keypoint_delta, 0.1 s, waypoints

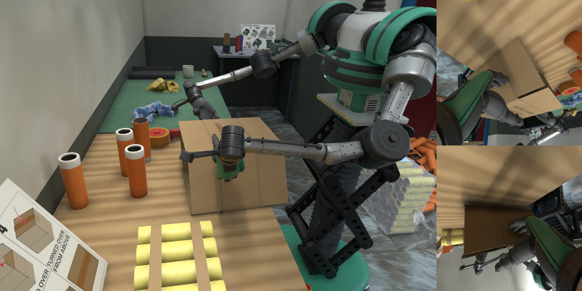R -40 445 1038, 8 -13 -99, 62 78 -5, 93, tips 15 -7 124, 21 101 125, 4 101 126, -13 101 122, -28 101 104. L 14 417 732, -16 13 98, -19 -98 10, 93, tips 15 7 124, 21 -101 125, 4 -101 126, -13 -101 122, -28 -101 104. Base. Camera 599, 2 47 88, 100 -4 0

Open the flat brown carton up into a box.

R499501505505503499497498500t499501500m500499500r501501500l500500501 L518500479513492503476505496t500500500i500500500m500500500r500501500l500501500 B500500500
